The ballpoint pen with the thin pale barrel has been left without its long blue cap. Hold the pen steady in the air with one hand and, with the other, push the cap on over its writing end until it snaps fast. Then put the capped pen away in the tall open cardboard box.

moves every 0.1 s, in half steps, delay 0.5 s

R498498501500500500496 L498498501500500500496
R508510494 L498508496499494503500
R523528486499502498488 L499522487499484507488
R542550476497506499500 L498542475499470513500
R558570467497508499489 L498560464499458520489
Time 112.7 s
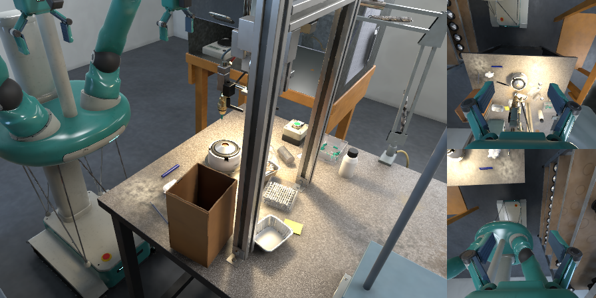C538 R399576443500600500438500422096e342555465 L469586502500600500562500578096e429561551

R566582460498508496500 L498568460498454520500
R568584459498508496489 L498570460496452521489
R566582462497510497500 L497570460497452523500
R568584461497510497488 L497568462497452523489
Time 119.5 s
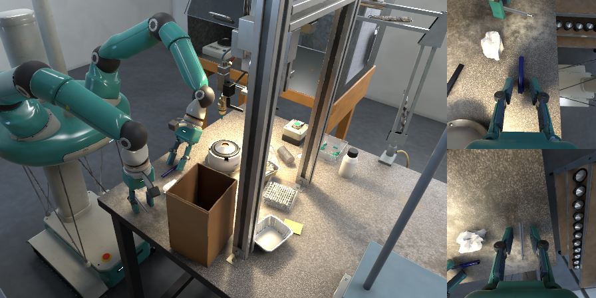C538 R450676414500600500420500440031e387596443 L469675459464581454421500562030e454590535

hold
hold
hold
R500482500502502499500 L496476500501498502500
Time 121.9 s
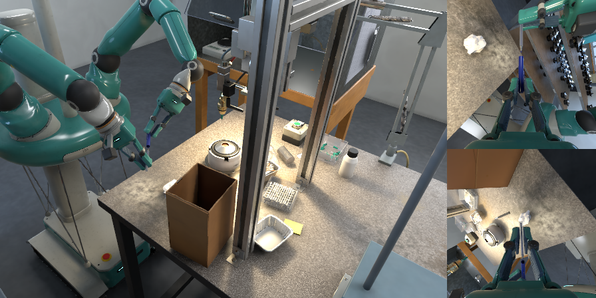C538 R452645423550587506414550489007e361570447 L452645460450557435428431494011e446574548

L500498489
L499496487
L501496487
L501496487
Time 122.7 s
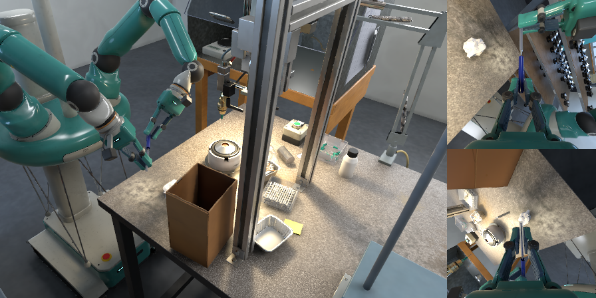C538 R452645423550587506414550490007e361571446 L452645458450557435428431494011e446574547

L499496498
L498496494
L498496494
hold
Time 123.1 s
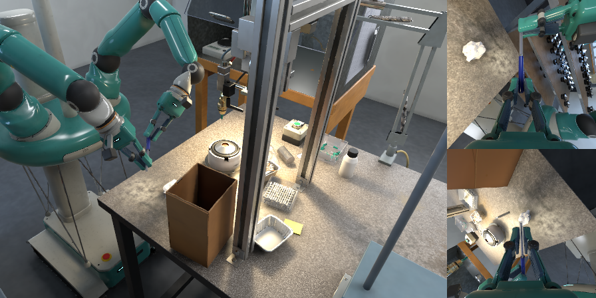C538 R452645423550587506414550490007e361571446 L452645455450557435428431494011e446575545

L500498500
L499498498
hold
L499496498
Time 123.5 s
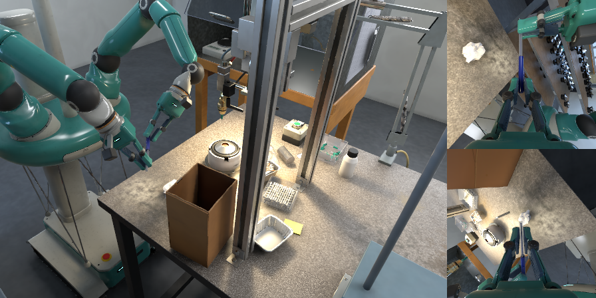C538 R452645423550587506414550490007e361571446 L452644454450557435428431494011e446576545

L500496496
L500498494
hold
hold
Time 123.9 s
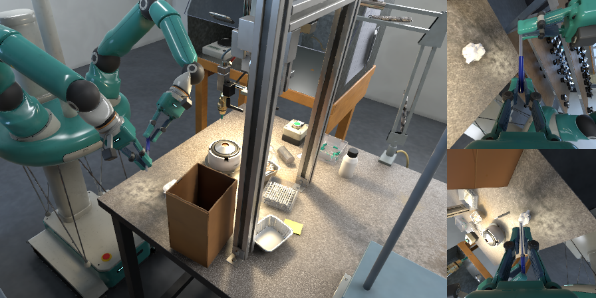C538 R452645423550587506414550490007e361571446 L452644454450557435428431494011e446576544

hold
L498496501
L498496505
L499496507
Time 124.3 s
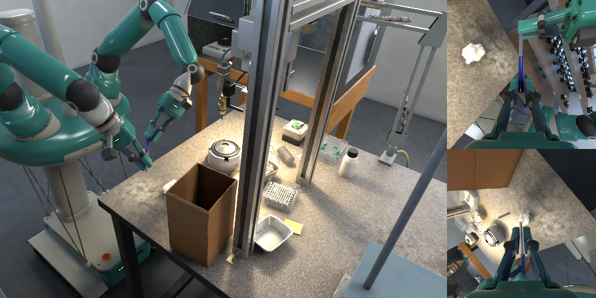C538 R452645422550587505414550490007e361571446 L452644453450557435428431494011e446576544

L499498507
L498498505
hold
hold
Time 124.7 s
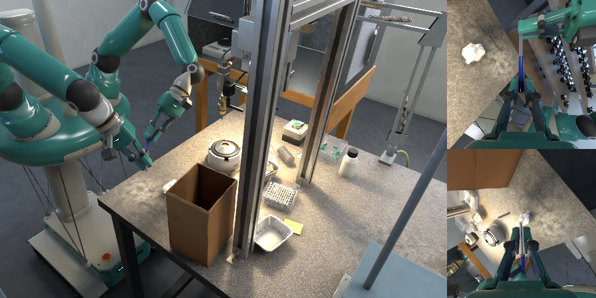C538 R452645422550587506414550490007e361571446 L452644454450557435428431494011e446576544

hold
L500500500
hold
L499498498
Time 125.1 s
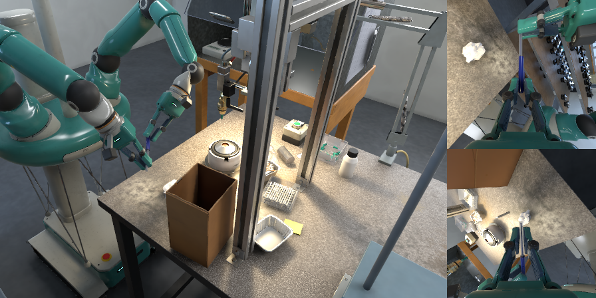C538 R452645423550587506414550490007e361571446 L452644455450557435428431494011e446575545

hold
L499498498
L499498498
L498496496
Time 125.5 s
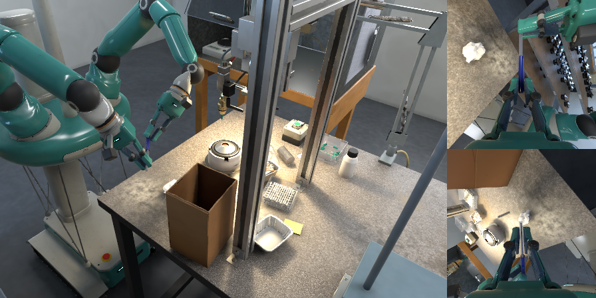C538 R452645423550587506414550490007e361571446 L452645454450557435428431494011e446576545

L500496496
L500498496
hold
hold
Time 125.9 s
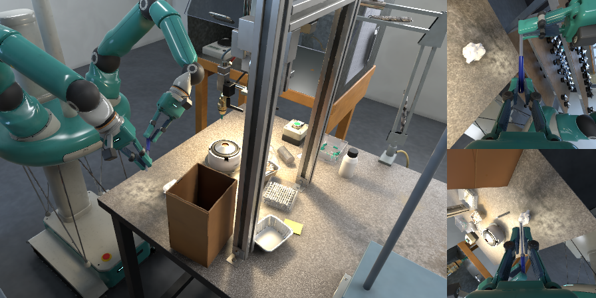C538 R452645423550587506414550490007e361571446 L452645454450557435428431494011e446576544

hold
L498496496
L500496489
L501498480
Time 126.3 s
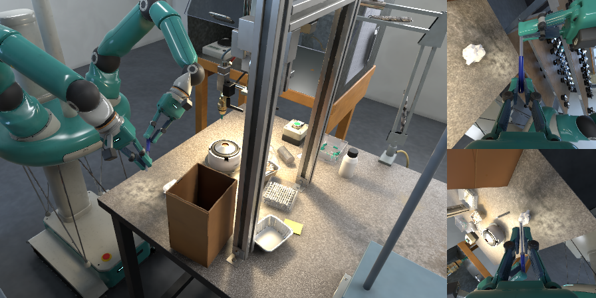C538 R452645423550587506414550490007e361571446 L452645453450557435428431494011e446576543

L501498476
L501498476
L502496478
L503496481
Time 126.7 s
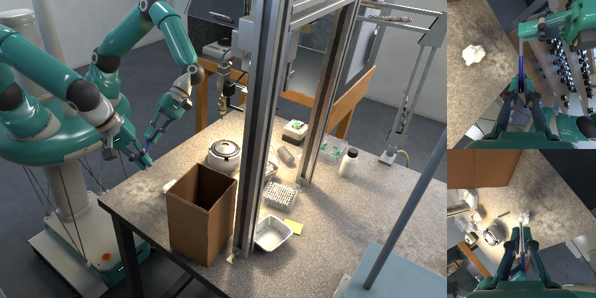C538 R452645423550587506414550490007e361571446 L452645452450557435428431494011e446577543

L502498484
L501496487
L501496487
L500496489
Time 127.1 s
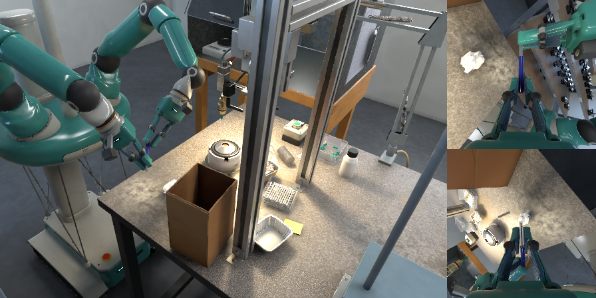C538 R452645423550587506414550490007e361571446 L453645447450557435428431494011e447579539

hold
hold
L500496489
L499496487
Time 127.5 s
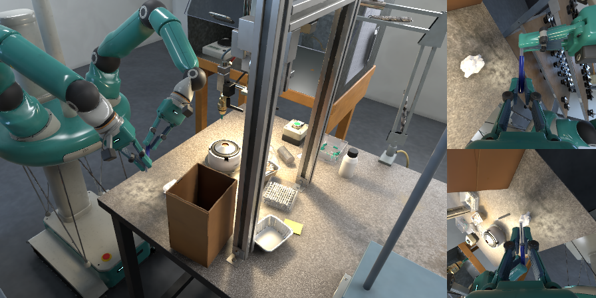C538 R453644421550586505414550490007e361571446 L454645445449558436428431494011e447580537

L499496487
L499496487
hold
L500496489
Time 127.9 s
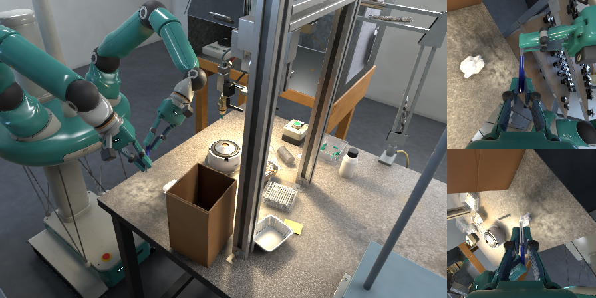C538 R453644421550586504414550490007e361571446 L454645444449558436428431494011e447581536

hold
hold
L499496498
L499496507
L498496512
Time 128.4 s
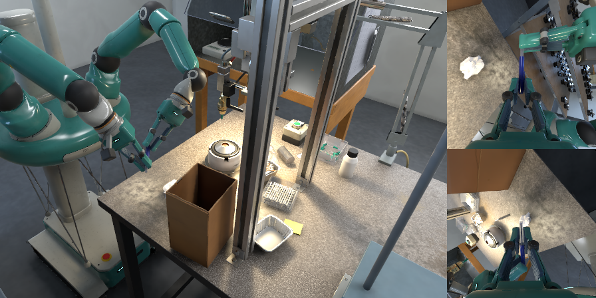C538 R452644421550586504414550490007e361571446 L454645444449558436428430494011e447581536

L497496514
L498496510
hold
hold
R499498498498502501515
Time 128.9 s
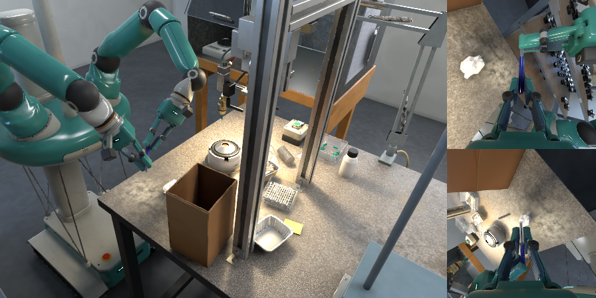C538 R453645422550586505414550490007e361571446 L454645444450557436428431494011e447581537

L498496505
hold
hold
hold
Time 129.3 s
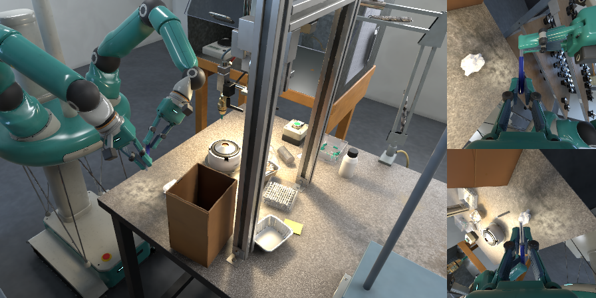C538 R452645423550587507414550490007e361570446 L453645446450557435428431494011e447580538

hold
R499498498509494501500
R501498493523486503500
R502498488534480503500
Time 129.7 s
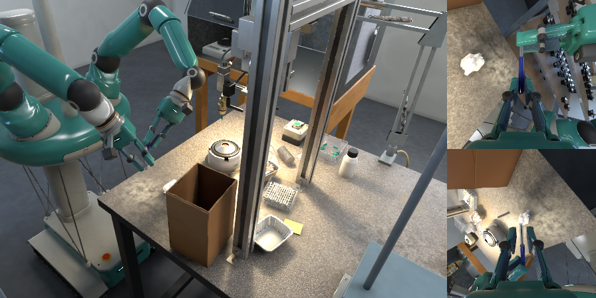C538 R452645423549587506414550490020e361570447 L453645446450557435428431494011e447579538

R502498488538478504500
R502498488538478504500
R502498490536480503500
R501498491531482502500
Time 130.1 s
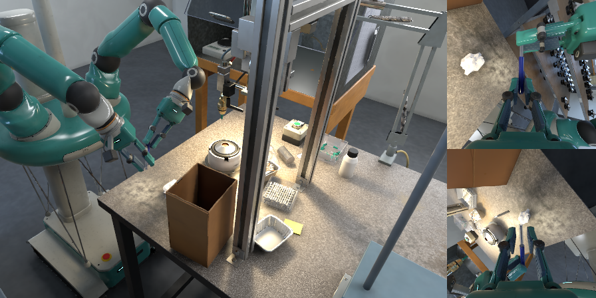C538 R452645422548587512414549490022e362571446 L453645447450557435428431494011e447579538

R500498494525486503500
R499498498516490502478
R498498501507496501500
hold
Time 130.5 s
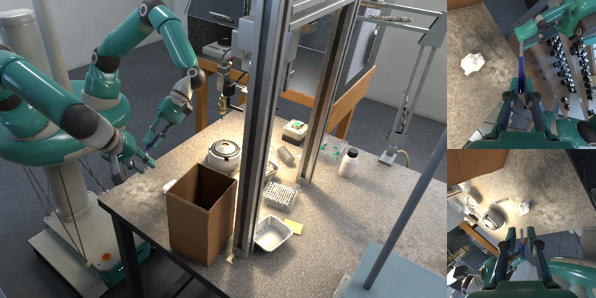C538 R453645419541580543414550490022e370584437 L453645446450557435428431494011e447579538

hold
hold
hold
hold
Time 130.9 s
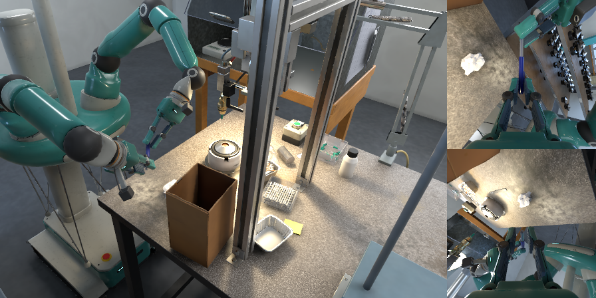C538 R453645418535573559414550489020e379601432 L453645446450557435428431494011e447579538

hold
L498498501500500500518
hold
hold
hold
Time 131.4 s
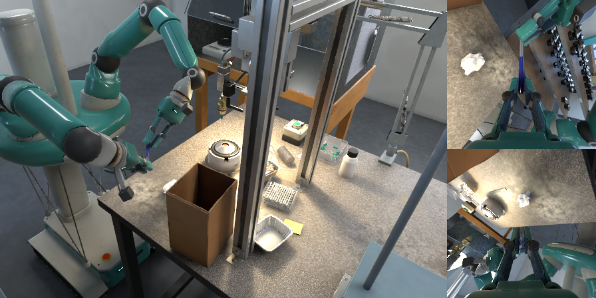C538 R453645418535573559414550490007e379602432 L453645446450557435428431494011e447579538

hold
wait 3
R499484498495498498500 L502492514
R500460494484498493500 L504486537
R500430489470496491500 L504474561500500500519
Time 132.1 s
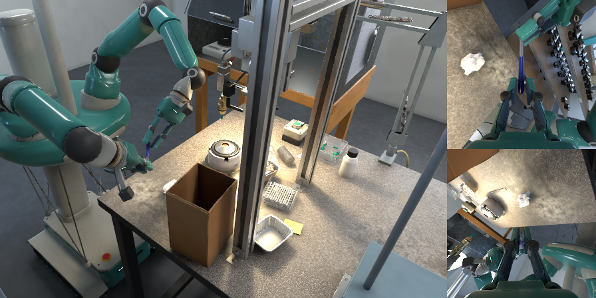C538 R453645418535573559414550490007e379602432 L453645446450557435428431494022e447579538

R500402485458494487500 L496458580
R507392480450492484500 L492456575500500500530
R513400475449492482500 L490464554
R524416469449492482500 L493478529
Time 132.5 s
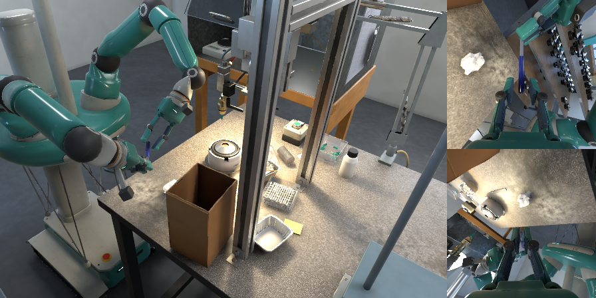C538 R453644418535573558414550489007e379601432 L453644447450557435428431494029e447579539

R530430464447494483500 L498490510
R535440464447494483500
R539444462449492482500
R542448461449492482500 L498498501
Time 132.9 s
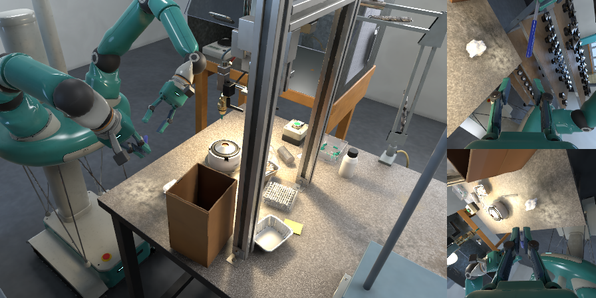C538 R454625414541584536420552470007e376589438 L453637462450557434428431494049e444571552

R544454460447494483500
R547456461447494483500
R549458462449492482500
R554466463449492482500
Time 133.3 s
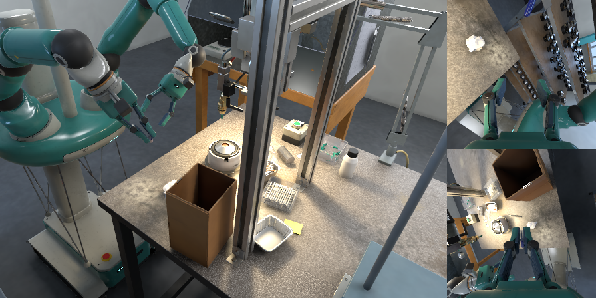C538 R459611408549587509428546449007e376582444 L453635466450557435428431494060e442569555

R562480466447494483500
R563494474455494484500
R554506484467494488500
R536510492480496493500
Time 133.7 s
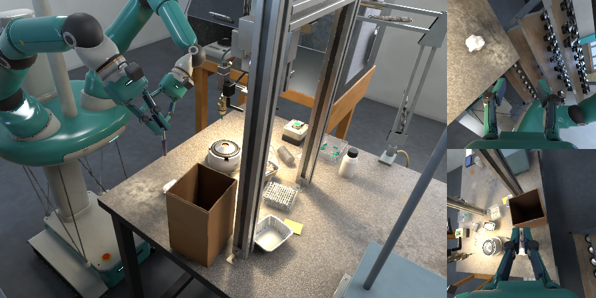C538 R470599398562575476438528427007e377580448 L453635466450557435428431494060e442569555

R516506498
R503500501499500498500
hold
hold
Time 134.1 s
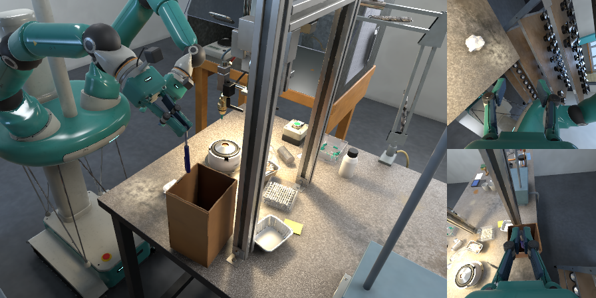C538 R483595390571554455444505417007e380582450 L453635466450557435428431494060e442569555

R504516498501500502500
R510538494502500504500
R517560489504500505500
R521574487505500507500
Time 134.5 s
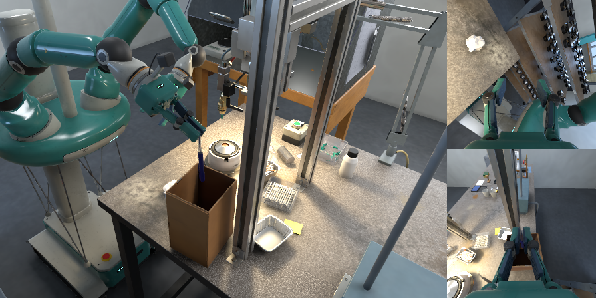C538 R488596389574547452446500416007e383584450 L453635466450557435428431494060e442569555

R521580487505500507500
R520576490505500507500
R514568492503500507500
R508562494502502506500
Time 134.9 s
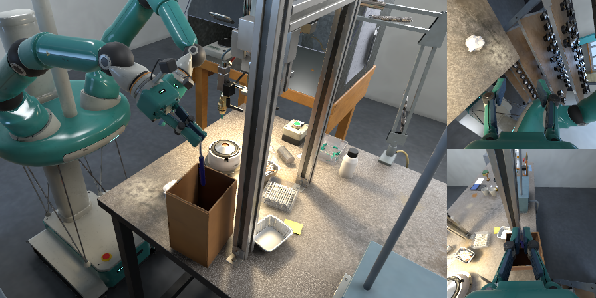C538 R489601389573548452446499416007e384586449 L453635466450557435428431494060e442569555

R506558498503500503500
R504552498503500503500
R502540499502500504500
R500526500
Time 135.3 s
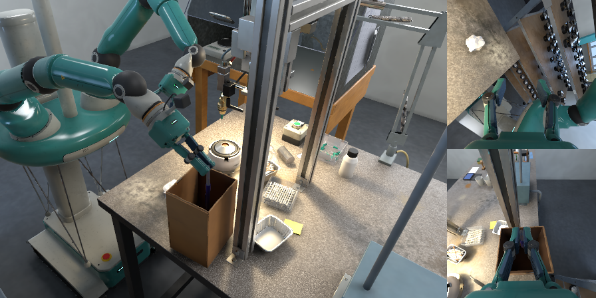C538 R494618386571554454446500416007e391597447 L453635466450557435428431494060e442569555

R498512501501500502500
hold
hold
hold
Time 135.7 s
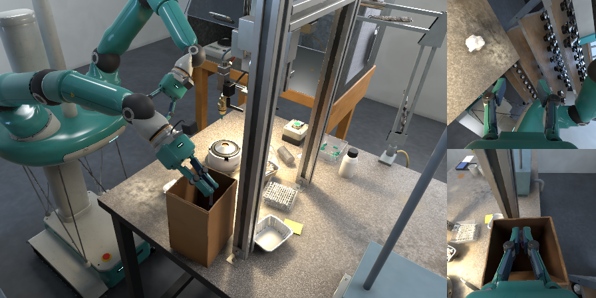C538 R496632385569558456446500416007e393604446 L453635466450557435428431494060e442569555

R498496501500500500517
hold
hold
hold
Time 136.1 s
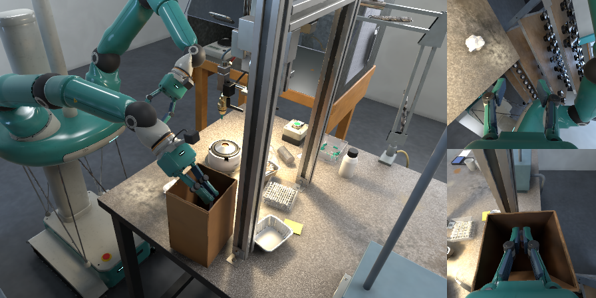C538 R496636384568559456446500416007e394605446 L453635466450557435428431494060e442569555

hold
hold
R497488503
R493472505
